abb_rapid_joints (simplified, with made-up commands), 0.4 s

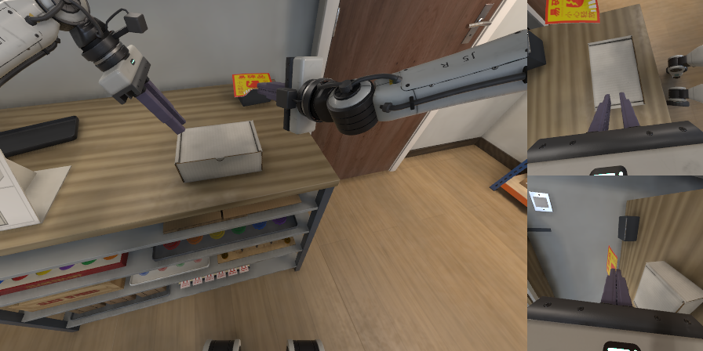R joints 120 26 -130 110 6 -36 39, 629 0 1022, 82 50 -28, -32 -1 -95, 0. L joints 89 43 -73 73 -79 89 -47, 579 211 954, 10 -39 -91, -98 -20 -2, 22. Torso joints 285. Base. Head 0 49. Camera 148 0 1251, 66 0 -75, 0 -100 0
T_ROB_R: MoveAbsJ [120.1,26.5,-129.5,109.6,5.5,-36.3,38.8], v10, fine, tool0;
T_ROB_R: g_MoveTo 0.3;
T_ROB_L: MoveAbsJ [89.2,42.7,-72.8,73.1,-78.7,88.5,-46.9], v10, fine, tool0;
T_ROB_L: g_MoveTo 21.6;
Set_torso [284.8];
Set_base [0.0,0.0,0.0];
Set_head [0.0,48.6];

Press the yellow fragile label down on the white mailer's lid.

T_ROB_R: MoveAbsJ [121.7,16.5,-126.9,113.7,16.1,-42.7,38.7], v300, fine, tool0;
T_ROB_L: MoveAbsJ [89.0,42.8,-72.8,73.1,-78.8,88.4,-47.0], v10, fine, tool0;
Set_torso [286.3];
Set_base [0.2,0.1,0.0];
Set_head [0.2,48.6];
